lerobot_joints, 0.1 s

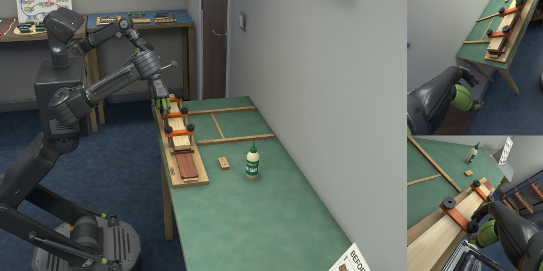R joints 115 -2 -107 92 106 -108 163, 404 -2 102, -1 0 -100, 22 -97 0, 37, tips 15 21 124, 23 73 126, 7 73 125, -10 40 64, -22 39 59. L joints 144 98 -118 107 105 -82 -22, 370 438 150, 0 0 -100, -82 58 0, 37, tips 15 -21 124, 23 -73 125, 6 -73 125, -10 -40 66, -22 -39 60. Torso joints 339. Base. Camera 235 -1685 916, 17 86 -48, 98 -20 0
{"right_j1.pos": 115.1, "right_j2.pos": -2.2, "right_j3.pos": -107.1, "right_j4.pos": 91.6, "right_j5.pos": 105.5, "right_j6.pos": -108.4, "right_j7.pos": 162.9, "right_grip.pos": 39, "right_thumb_x.pos": 15.3, "right_thumb_y.pos": 20.6, "right_thumb_z.pos": 124.5, "right_index_x.pos": 23.4, "right_index_y.pos": 72.7, "right_index_z.pos": 125.8, "right_middle_x.pos": 6.6, "right_middle_y.pos": 72.8, "right_middle_z.pos": 125.2, "right_ring_x.pos": -9.9, "right_ring_y.pos": 40.3, "right_ring_z.pos": 63.7, "right_little_x.pos": -21.7, "right_little_y.pos": 39.0, "right_little_z.pos": 59.4, "left_j1.pos": 144.2, "left_j2.pos": 98.4, "left_j3.pos": -118.3, "left_j4.pos": 107.1, "left_j5.pos": 105.0, "left_j6.pos": -82.3, "left_j7.pos": -22.0, "left_grip.pos": 39, "left_thumb_x.pos": 15.3, "left_thumb_y.pos": -20.7, "left_thumb_z.pos": 124.5, "left_index_x.pos": 23.4, "left_index_y.pos": -72.6, "left_index_z.pos": 125.3, "left_middle_x.pos": 6.1, "left_middle_y.pos": -73.0, "left_middle_z.pos": 125.0, "left_ring_x.pos": -9.7, "left_ring_y.pos": -40.2, "left_ring_z.pos": 65.9, "left_little_x.pos": -21.7, "left_little_y.pos": -39.0, "left_little_z.pos": 59.9, "t1.pos": 338.7, "forward.pos": 0.0, "left.pos": 0.0, "turn_left.pos": 0.0}

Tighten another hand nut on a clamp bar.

{"right_j1.pos": 118.5, "right_j2.pos": 3.1, "right_j3.pos": -107.0, "right_j4.pos": 105.6, "right_j5.pos": 92.6, "right_j6.pos": -98.9, "right_j7.pos": 143.6, "right_grip.pos": 39, "right_thumb_x.pos": 15.2, "right_thumb_y.pos": 20.3, "right_thumb_z.pos": 124.5, "right_index_x.pos": 23.4, "right_index_y.pos": 72.8, "right_index_z.pos": 125.8, "right_middle_x.pos": 6.6, "right_middle_y.pos": 72.8, "right_middle_z.pos": 125.1, "right_ring_x.pos": -9.9, "right_ring_y.pos": 40.3, "right_ring_z.pos": 65.7, "right_little_x.pos": -21.3, "right_little_y.pos": 38.8, "right_little_z.pos": 59.8, "left_j1.pos": 144.2, "left_j2.pos": 98.4, "left_j3.pos": -118.3, "left_j4.pos": 107.2, "left_j5.pos": 105.0, "left_j6.pos": -82.4, "left_j7.pos": -21.9, "left_grip.pos": 38, "left_thumb_x.pos": 15.3, "left_thumb_y.pos": -20.8, "left_thumb_z.pos": 124.5, "left_index_x.pos": 23.4, "left_index_y.pos": -72.7, "left_index_z.pos": 125.3, "left_middle_x.pos": 6.2, "left_middle_y.pos": -73.0, "left_middle_z.pos": 125.0, "left_ring_x.pos": -9.7, "left_ring_y.pos": -40.2, "left_ring_z.pos": 66.0, "left_little_x.pos": -21.4, "left_little_y.pos": -39.2, "left_little_z.pos": 59.8, "t1.pos": 338.8, "forward.pos": 0.0, "left.pos": 0.1, "turn_left.pos": 0.0}
